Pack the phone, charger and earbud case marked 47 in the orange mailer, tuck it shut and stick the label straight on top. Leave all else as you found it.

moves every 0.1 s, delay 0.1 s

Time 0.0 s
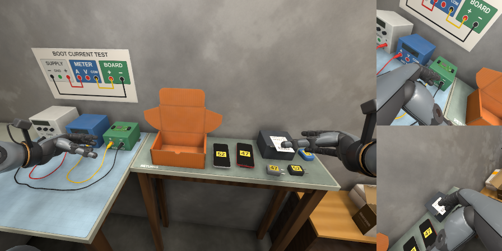C532 R570564336445550567583521552096t517487622i529606624m506607625r482607621e621569223 L422583353580550533548479415096t517513622i529394624m506393625r482393621e396601239 E529532

hold
R500498500 L500498500
R500494500e500494500 L500494500e500494500
R500488500e500487500 L500488500e501487499
R500482500e500482499 L500483499e501482499
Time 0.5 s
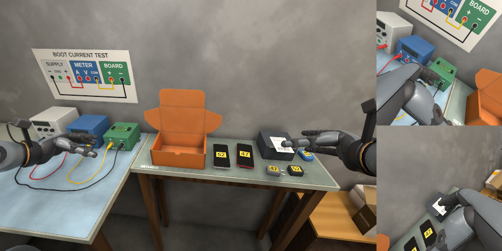C532 R570564336445550567583521552096t517487622i529606624m506607625r482607621e621570223 L422583353580550533548479415096t517513622i529394624m506393625r482393621e396602239 E529532

R500478499e500479500 L500478499e499479500
R500473500e500477502 L500473500e497477502
R500475500e500478501 L500475500e498478502
R500479500e500479500 L500479500e500479500
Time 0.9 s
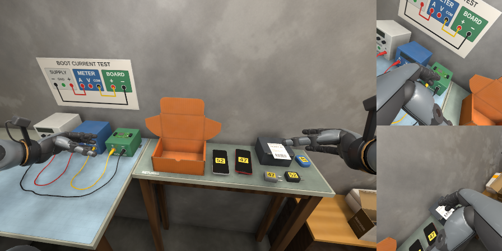C532 R570562336445550567583521552096t517487622i529606624m506607625r482607621e621570223 L422581353580550533548479415096t517513622i529394624m506393625r482393621e396601240 E529532

R500481500e500480499 L500481500e500480500
R500480500e500480500 L500480500e500480500
R500480500e500480500 L500480500e500480500
R500481500e500480500 L500480500e500480500
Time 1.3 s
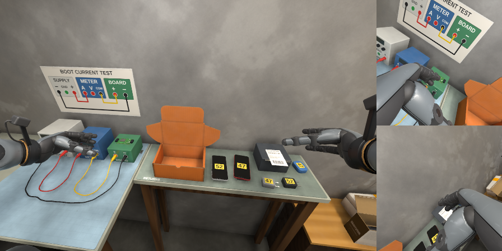C532 R570562336445550567583521552096t517487622i529606624m506607625r482607621e621568223 L422581353580550533548479415096t517513622i529394624m506393625r482393621e395600240 E529532

R500480500e500480500 L500480500e500480500
R500479500e500480500 L500480500e500480500
R500480499e500481500 L500481500e501481500
R500480500e500480500 L500480500e500480500
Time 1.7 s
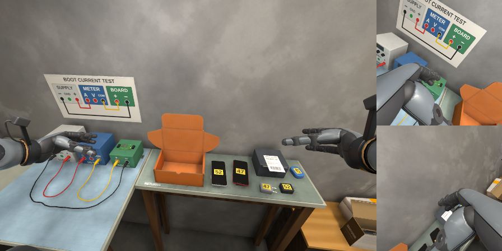C532 R570562336445550567583521552096t517487622i529606624m506607625r482607621e622569223 L422581353580550533548479415096t517513622i529394624m506393625r482393621e395601240 E529532

R500481500e500480500 L500480500e500480500
R500480500e500480500 L500480500e500480500
R500481500e500481500 L500481500e501481500
R500483500e500481499 L500483500e502481499
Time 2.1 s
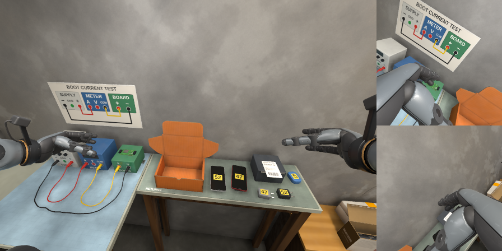C532 R570562336445550567583521552096t517487622i529606624m506607625r482607621e622569223 L422581353580550533548479415096t517513622i529394624m506393625r482393621e395601240 E529532

R500488500e500483498 L500487500e503484497
R500494499 Le502491498
hold
L500499500
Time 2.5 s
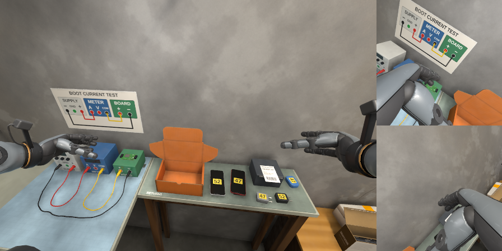C532 R570564336445550567583521552096t517487622i529606624m506607625r482607621e622569222 L422583353580550533548479415096t517513622i529394624m506393625r482393621e396601239 E529532

hold
hold
hold
B504500506
B512500520
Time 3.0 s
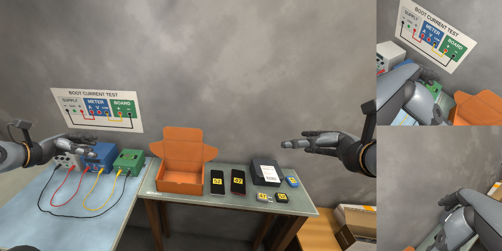C532 R570564336445550567583521552096t517487622i529606624m506607625r482607621e622569222 L422583353580550533548479415096t517513622i529394624m506393625r482393621e396601239 E529532

R500501503 L500501501 B522501538
L500502503 B531502554
R500502506 B537502563
L499501503 B540502565
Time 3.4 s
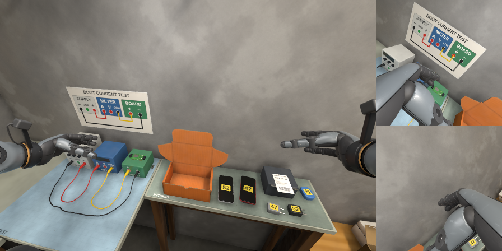C532 R570564337445550567583521552096t517487622i529606623m506607625r482607621e621569224 L422583353580549533548480415096t517513622i529394624m506393625r482393621e396601240 E529532

B539502564
B535502559
B528501547
B519501530
